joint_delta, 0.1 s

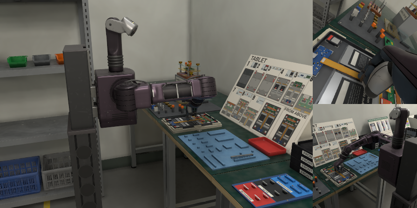R joints 93 4 -109 84 112 -35 -13, 432 182 26, -13 3 -99, 11 99 1, 0, tips 18 37 68, 15 36 103, 5 37 63, -9 34 56, -18 32 50. Torso joints 543. Base. Camera -90 -1266 565, 23 93 -28, 97 -24 -2

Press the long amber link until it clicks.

R505504503507500489505500t500500500i499506503m500499500r500500500l500500500 T499 B500500500
